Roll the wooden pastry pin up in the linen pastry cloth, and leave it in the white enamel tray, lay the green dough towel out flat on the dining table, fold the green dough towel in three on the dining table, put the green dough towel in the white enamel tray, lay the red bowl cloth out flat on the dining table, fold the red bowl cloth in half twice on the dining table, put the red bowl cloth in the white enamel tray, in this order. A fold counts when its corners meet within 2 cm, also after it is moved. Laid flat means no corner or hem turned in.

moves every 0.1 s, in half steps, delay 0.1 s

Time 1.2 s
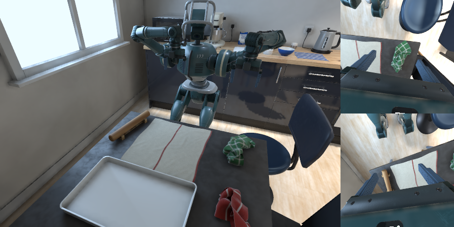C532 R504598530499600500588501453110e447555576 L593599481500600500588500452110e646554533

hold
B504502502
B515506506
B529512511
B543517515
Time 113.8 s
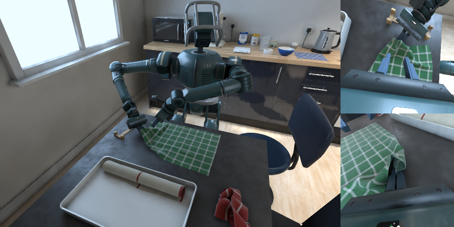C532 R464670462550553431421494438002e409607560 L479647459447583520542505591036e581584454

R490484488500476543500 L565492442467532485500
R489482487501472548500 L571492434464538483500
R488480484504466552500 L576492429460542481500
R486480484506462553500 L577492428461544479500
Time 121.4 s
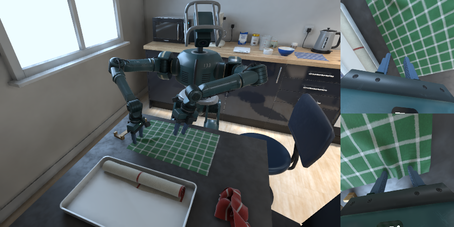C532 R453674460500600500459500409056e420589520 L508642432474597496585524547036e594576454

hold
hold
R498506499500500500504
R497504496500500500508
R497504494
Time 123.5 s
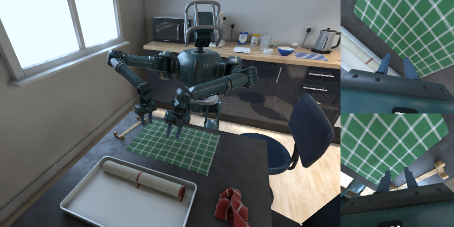C532 R467658479500600499416500446036e417580530 L499647431478597487597523507036e583579455

R579496547502570501500 L442524499482534486500
R587500537500568500500e536474445 L436526500485532485500
R589504534501568498500e545474438 L434526501485530485500
R586504530501566498500 L434524501487528486500
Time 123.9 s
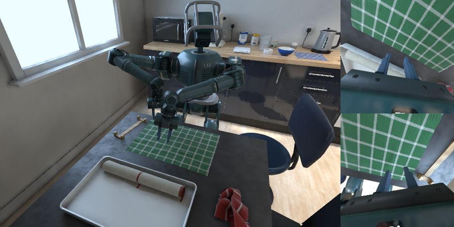C532 R480657488499600500401499486036e421576524 L489651430483597481598514483036e568583458

R577504525501558498500 L441522500489524487500
R556502518500542500500 L457516500491518491500
R536502513500528500500 L472510501494512494500
R518500505501514498500 L489504499
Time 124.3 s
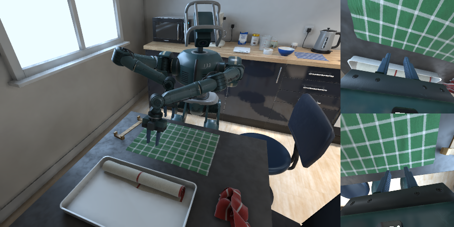C532 R498658495499600500405500532036e431572512 L475657431489596475593501463036e552589465

hold
hold
hold
R501510498 L501508498497500501500
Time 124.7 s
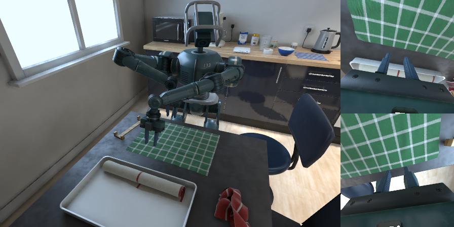C532 R500658496500600500407500538036e433572510 L474657431489596474592500461036e551590466

R502522496 L503520499495500502500
R503536495 L503536499492500502500
R503546495 L504546497491500504500
R504548497500498500500e515522476 L503548499
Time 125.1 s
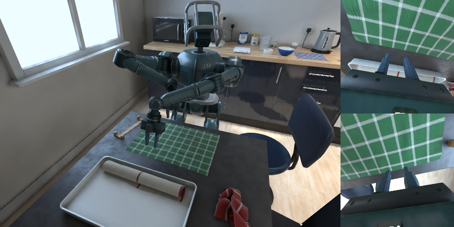C532 R500662495500600500407500538036e434574508 L474661430488595471592500461036e552591466

R501546498 L503546499
R500540500 L500540500
R499536502 L499536502
R500526500 L500526500
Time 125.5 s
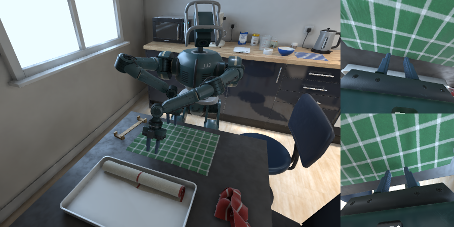C532 R501671494500600500407500537036e436580504 L475671430487594469592500461036e552596465

R500516500 L500516500
R500508500 L500506500
hold
hold
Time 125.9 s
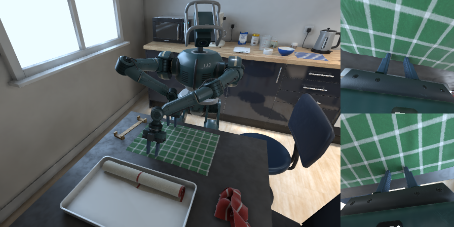C532 R501674494500600500407500537036e436582502 L475675431487594469592500460036e551598466

hold
R505506498500500500490 L505502496500500500490
R512506495500500500490 L510502494500500500490
R514506494500500500490 L514502494500500500490
R514506494500500500490 L514502494500500500490
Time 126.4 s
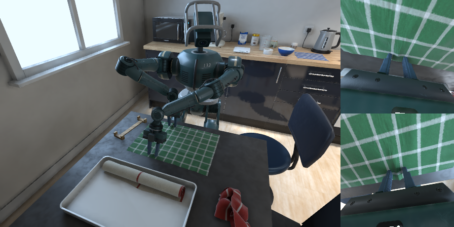C532 R502674494500600500407500537026e437582502 L476675430487594469592500460026e552598465

R514506494500500500490 L513502493500500500490
R512506495500500500492 L513500493500500500492
R508504498500500500493 L507498495500500500493
R503500499 L503496499
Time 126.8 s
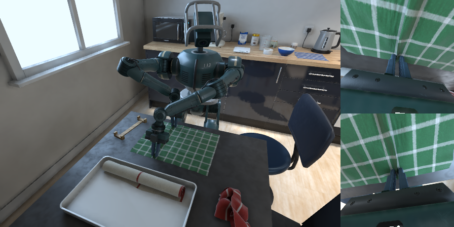C532 R505674493500600500407500537007e440582499 L479675429487594469592500461007e554597463

R500496500 L500494500500500500495
R500494500500500500495 L500492500
R500494500
hold
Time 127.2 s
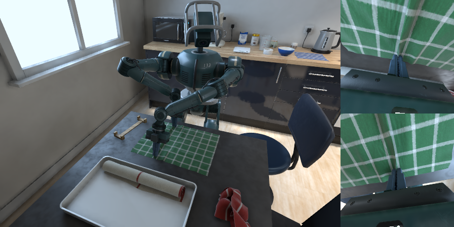C532 R505674493500600500407500537002e440582499 L479674429486594469592500460002e555596463

hold
hold
R504490497498502499500 L503488499
R506476497499502497500 L506476497503500499500
R514454494499500497500e502466510 L514454494506500497500
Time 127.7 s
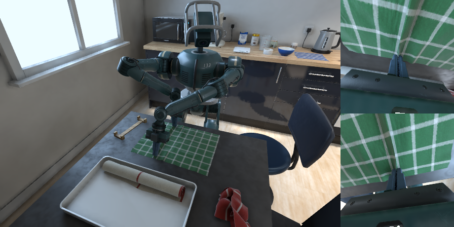C532 R505673493500600500407500537002e440581500 L479673429487594469592500460002e555595463

R524434490498500495500 L523436492509500496500
R537424486497500494500 L534426487511500497500
R546424481498500492500 L544426481512500495500
R558434476499500493500 L556436475512500495500
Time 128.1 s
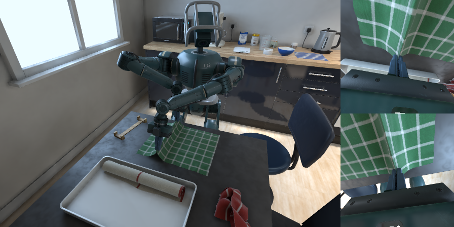C532 R510660491503600498407504537002e441574502 L484661427489596474592500461002e560589461

R567444472499500493500 L567446472510500494500e551466484
R577456471497500494500 L576458468510500494500e556470484
R580468468497500494500 L579468467512500495500
R586482466497500494500 L585482464511498497500
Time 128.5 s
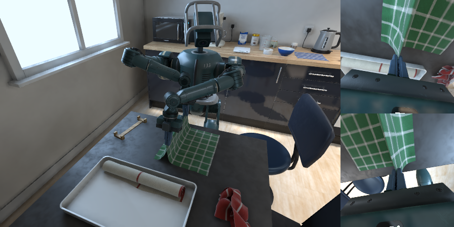C532 R521649486507600497408508537002e449569498 L495650422492598480592500460002e571582457

R587494465498500492500 L585496464511500497500
R587508465498500492500 L585512464510500494500
R583520467497500494500 L582524464510500494500
R580534468495500493500e573520473 L580536465510500494500
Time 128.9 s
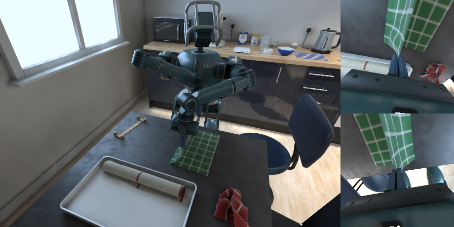C532 R541646478513599496408513537002e463571491 L514647414495599489592500460002e583582454

R575544470495500493500 L574544467511500497500
R564554473497500494500 L565554471509500496500
R552558478498500495500 L555558477506500497500
R542560484498500495500 L542560481505500496500
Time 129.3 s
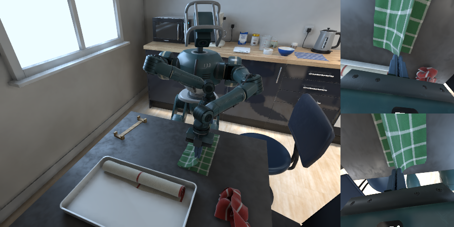C532 R557655472516598493409518537002e478576486 L530656407498600497592500460002e591588452

R533558488 L534558484504498497500
R525554491 L524552488
R519548494498498499500 L521544491500500500500
R514538496 L515534492e501514498
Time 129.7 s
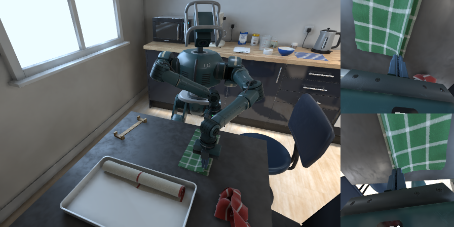C532 R564666469519598493409520537002e486584483 L538668404500600500592500461002e593595451

R508524498499500497510 L510522494500500500510e502506501
R508510498 L507510495e502502501
R509502496500500500520 L512504495500500500518
R513498493 L514500494
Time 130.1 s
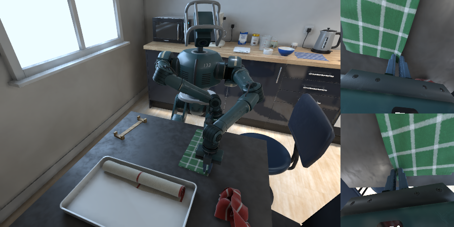C532 R567672468520598492409521536012e488588483 L540673402500600500592500461012e594597451

R513498493 L514498494
R512498495 L512498495
R513498493 L512498495
R520494492 L518494492
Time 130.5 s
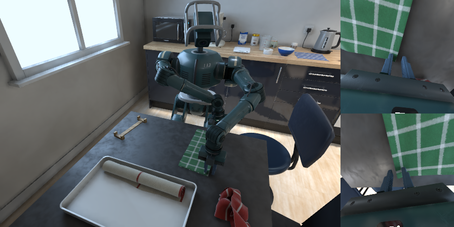C532 R570671467519598492409521536024e491589483 L543673401500600500592500461024e596597451

R524486490 L524486490
R519470494 L521468491
R511452497 L511452497
R503440499 L502440501
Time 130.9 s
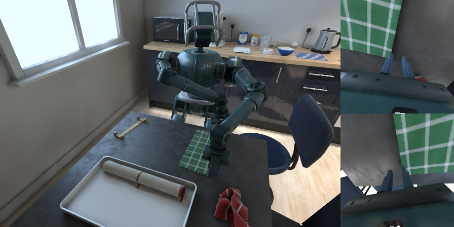C532 R574668465519598492409521536024e494589483 L547670399500600500592500461024e599595451

R496438500 L496438503
R495450502 L495452502
R496470503 L496470503
R497488501 L497486501
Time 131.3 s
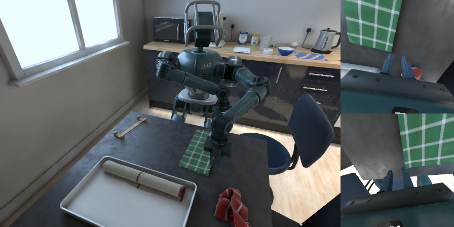C532 R574656465519598492409521536024e492582484 L547658400500600500592500461024e600590451

R500496500
hold
hold
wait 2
R488504505502500501509 L490502506500500500509
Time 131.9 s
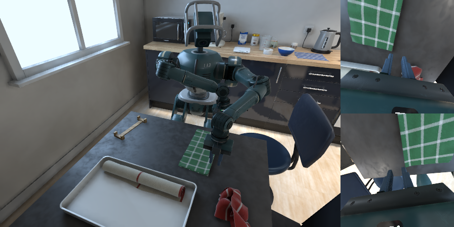C532 R574654465519598492409521536024e492581484 L547656400500600500592500461024e600589452

R474506511503502504500 L475504514
R449512523504502509500 L447508526
R429516530505502512500 L426512538500502500500
R414520538506502514500 L408516546e442502503
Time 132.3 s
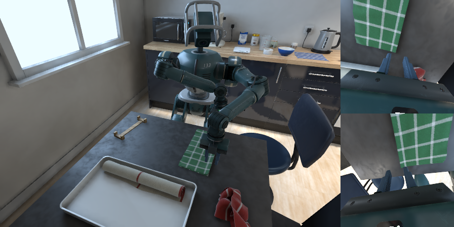C532 R568656468516598493409518537033e489581484 L541657402500600500592500461033e597589451

R408522542508504515500 L402516548e435504506
R409522542508504515500 L408514546e434506508
R417518537506502514500 L417512542e438508510
R440514527505502512500 L438508531500502500500e454508510
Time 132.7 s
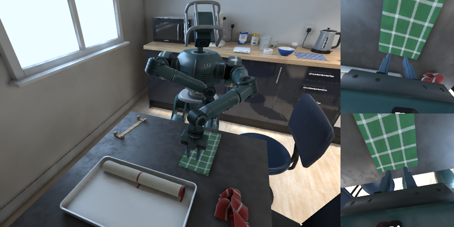C532 R550660476506600498408507540033e477578485 L522660412500600500592500460033e584590452

R464508517 L460506520e468504508
R483504507503500504500 L484504509
R495502502501500503500
L500500500
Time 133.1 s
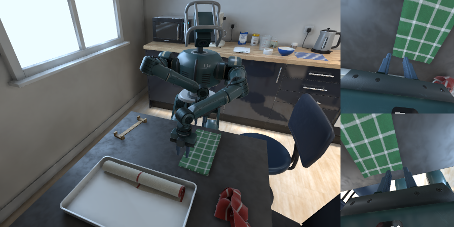C532 R541662480501600500409501540033e472577487 L513662417500600500591500459033e576591454

R502500501
R500500500
R497508501499498497500 L498510499
R495518502 L498522499499498497500
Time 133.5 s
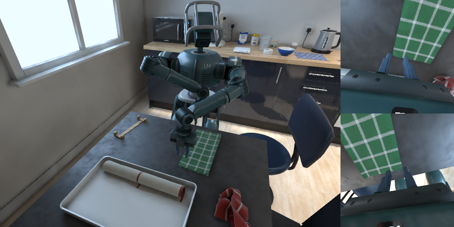C532 R541662480500600500409500541033e473577486 L513662417500600500591500459033e576591454

R492536502498498495500 L497540501498498495500
R493548501497498494500 L497550501497498494500
R496548500 L498552499
R500540500499500497500 L500544500497500496500
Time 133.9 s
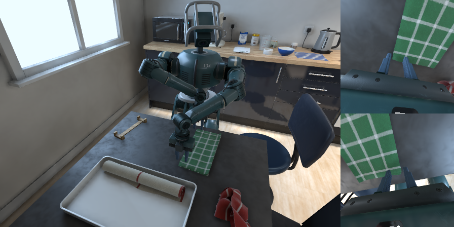C532 R539670480504600498408504539033e471580486 L512671417504600498592496461033e573595454

R500528500 L501530498
R500516500 L500516500
hold
R500508500
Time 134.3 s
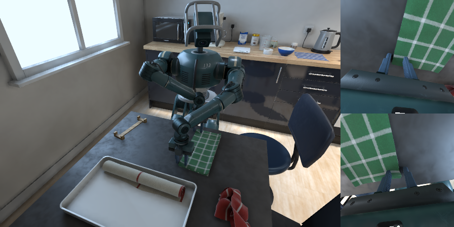C532 R539674480505600498408506539033e471583485 L512675417505600497592495461033e571599455

L500506500
hold
R500508500499500502495 L502506501502500501495
R504510497 L505506498
R509510496502500501484 L509508496502500501487
R512510495 L514508496
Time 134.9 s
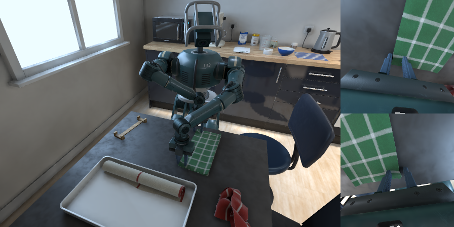C532 R540674480505600497408506539033e471583485 L513675417505600497592495461024e572599455

R512510495501500503475 L514510496502500501490
R512510495 L516510495501500498491
R509512496501500503475 L516510495501500498494
R504510497 L511508497501500498495
